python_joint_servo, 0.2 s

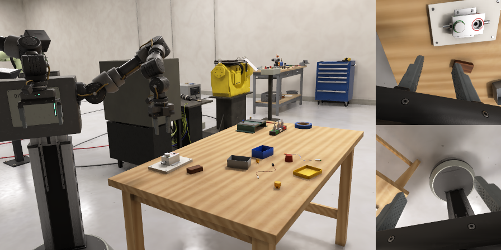R joints 140 -12 -116 87 -54 50 -166, 451 70 316, 0 0 -100, 0 -100 0, 110. L joints 3 122 -12 125 -63 21 -38, 315 537 200, 0 0 -100, -28 96 0, 46. Torso joints 683. Base. Camera 1674 270 553, -94 27 -23, 28 96 -4
right.servo_j([2.436, -0.202, -2.017, 1.514, -0.945, 0.877, -2.905])
right.gripper.move(0.110)
left.servo_j([0.049, 2.135, -0.213, 2.189, -1.105, 0.366, -0.655])
left.gripper.move(0.046)
torso.move(0.683)
base.move(0.000, 0.000, 0.000)

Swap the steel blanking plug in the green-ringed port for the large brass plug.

left.servo_j([0.112, 2.092, -0.338, 2.210, -1.089, 0.293, -1.156])
